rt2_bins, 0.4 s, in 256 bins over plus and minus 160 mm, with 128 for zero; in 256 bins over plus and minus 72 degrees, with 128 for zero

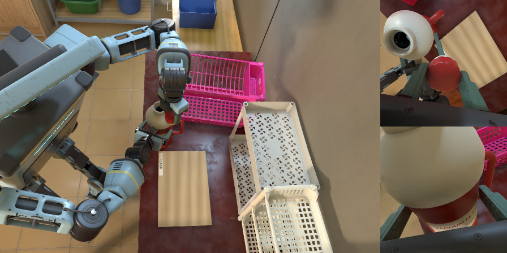R 309 325 132, -9 90 -42, 100 9 -2, 107. L 385 299 318, 0 0 -100, 91 -40 0, 49. Base. Camera 627 -236 1211, -15 50 -85, 90 43 9

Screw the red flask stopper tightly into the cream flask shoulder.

0 128 128 128 128 128 128 28 77 162 134 129 128 184 163 128 128 128
